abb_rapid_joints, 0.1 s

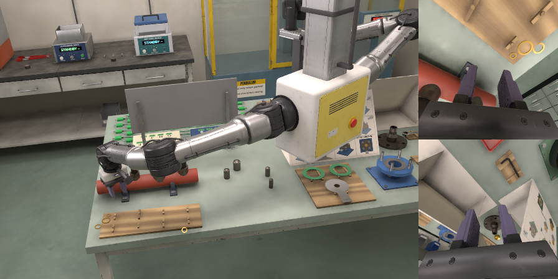R joints 17 117 -16 135 -69 74 2, 299 -420 310, 0 0 -100, 52 -85 0, 34. L joints 74 81 -92 78 92 -72 -7, 431 649 102, 0 -1 -100, 6 100 -1, 37. Torso joints 341. Base. Camera -836 1116 1045, 70 -51 -50, -61 -79 -6
T_ROB_R: MoveAbsJ [17.3,116.9,-16.5,134.8,-69.4,74.1,2.3], vmax, fine, tool0;
T_ROB_R: g_MoveTo 33.7;
T_ROB_L: MoveAbsJ [73.9,81.3,-91.8,77.9,91.8,-72.3,-7.3], vmax, fine, tool0;
T_ROB_L: g_MoveTo 36.7;
Set_torso [340.8];
Set_base [0.0,0.0,0.0];

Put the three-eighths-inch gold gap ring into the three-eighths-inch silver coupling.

T_ROB_R: MoveAbsJ [17.4,116.9,-16.6,134.8,-69.4,74.1,2.3], vmax, fine, tool0;
T_ROB_L: MoveAbsJ [71.2,77.9,-91.7,67.1,94.6,-69.7,-17.7], vmax, fine, tool0;
T_ROB_L: g_MoveTo 27.4;
